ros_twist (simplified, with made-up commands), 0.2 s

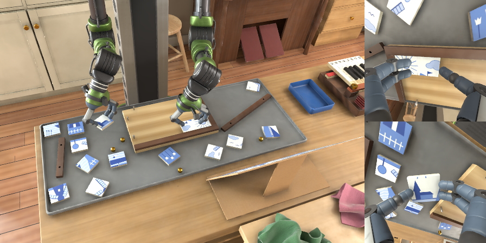R 441 -306 835, 7 -1 -100, -53 84 -5, 45, tips 0 -30 129, 12 32 131, -12 32 131. L 546 11 827, 0 14 -99, -10 -98 -14, 50, tips 0 34 132, 12 -33 132, -12 -33 133. Base. Camera 1275 -333 1704, -63 26 -73, 35 94 4

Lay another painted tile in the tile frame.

right_twist: {linear: {x: 0.006, y: 0.143, z: 0.032}, angular: {x: 0.23, y: -0.56, z: -1.40}}
right_gripper: {position: 0.030}
right_thumb: {thumb_x: 0.000, thumb_y: 0.000, thumb_z: 0.000}
right_index: {index_x: 0.000, index_y: 0.000, index_z: 0.000}
right_middle: {middle_x: 0.000, middle_y: 0.000, middle_z: 0.000}
left_twist: {linear: {x: 0.239, y: 0.104, z: 0.008}, angular: {x: -0.25, y: 0.09, z: -1.08}}
left_gripper: {position: 0.050}
left_thumb: {thumb_x: 0.000, thumb_y: 0.000, thumb_z: 0.000}
left_index: {index_x: 0.000, index_y: 0.000, index_z: 0.000}
left_middle: {middle_x: 0.000, middle_y: 0.000, middle_z: 0.000}
cmd_vel: {linear: {x: 0.000, y: 0.000}, angular: {z: 0.00}}
